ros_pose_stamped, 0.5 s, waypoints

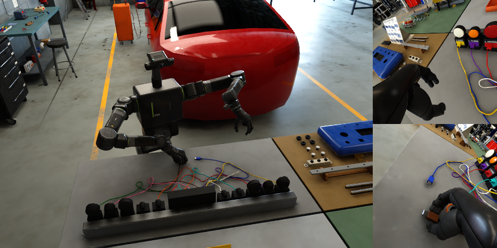R 316 9 16, -11 8 -99, 50 87 1, 23, tips 15 29 124, 23 66 125, 6 67 125, -10 40 66, -22 39 59. L 441 368 215, 8 -11 -99, -77 -64 1, 44, tips 16 -17 124, 24 -76 125, 6 -76 125, -10 -40 66, -22 -39 60. Base. Camera 1603 -457 1191, -78 31 -55, 40 92 -3
right_pose: {position: {x: 0.3163, y: 0.0086, z: 0.0162}, orientation: {x: -0.255, y: -0.965, z: -0.024, w: 0.064}}
right_gripper: {position: 0.0229}
right_thumb: {thumb_x: 0.0154, thumb_y: 0.0286, thumb_z: 0.1241}
right_index: {index_x: 0.0235, index_y: 0.0664, index_z: 0.1251}
right_middle: {middle_x: 0.0061, middle_y: 0.0667, middle_z: 0.1247}
right_ring: {ring_x: -0.0100, ring_y: 0.0405, ring_z: 0.0657}
right_little: {little_x: -0.0216, little_y: 0.0391, little_z: 0.0594}
left_pose: {position: {x: 0.4407, y: 0.3679, z: 0.2152}, orientation: {x: 0.903, y: -0.423, z: 0.061, w: 0.034}}
left_gripper: {position: 0.0444}
left_thumb: {thumb_x: 0.0155, thumb_y: -0.0169, thumb_z: 0.1239}
left_index: {index_x: 0.0235, index_y: -0.0761, index_z: 0.1252}
left_middle: {middle_x: 0.0064, middle_y: -0.0765, middle_z: 0.1251}
left_ring: {ring_x: -0.0099, ring_y: -0.0401, ring_z: 0.0657}
left_little: {little_x: -0.0215, little_y: -0.0389, little_z: 0.0598}
base: {forward: 0.0000, left: 0.0000, turn_left: 0.000}

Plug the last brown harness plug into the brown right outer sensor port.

right_pose: {position: {x: 0.3181, y: 0.0093, z: 0.0174}, orientation: {x: -0.242, y: -0.968, z: -0.025, w: 0.060}}
right_gripper: {position: 0.0169}
right_thumb: {thumb_x: 0.0147, thumb_y: 0.0322, thumb_z: 0.1238}
right_index: {index_x: 0.0238, index_y: 0.0639, index_z: 0.1252}
right_middle: {middle_x: 0.0061, middle_y: 0.0638, middle_z: 0.1250}
right_ring: {ring_x: -0.0102, ring_y: 0.0405, ring_z: 0.0659}
right_little: {little_x: -0.0214, little_y: 0.0391, little_z: 0.0597}
left_pose: {position: {x: 0.4407, y: 0.3677, z: 0.2152}, orientation: {x: 0.903, y: -0.423, z: 0.061, w: 0.034}}
left_gripper: {position: 0.0440}
left_thumb: {thumb_x: 0.0155, thumb_y: -0.0172, thumb_z: 0.1239}
left_index: {index_x: 0.0235, index_y: -0.0760, index_z: 0.1252}
left_middle: {middle_x: 0.0064, middle_y: -0.0760, middle_z: 0.1252}
left_ring: {ring_x: -0.0099, ring_y: -0.0402, ring_z: 0.0659}
left_little: {little_x: -0.0216, little_y: -0.0395, little_z: 0.0600}
base: {forward: -0.0001, left: -0.0002, turn_left: 0.000}
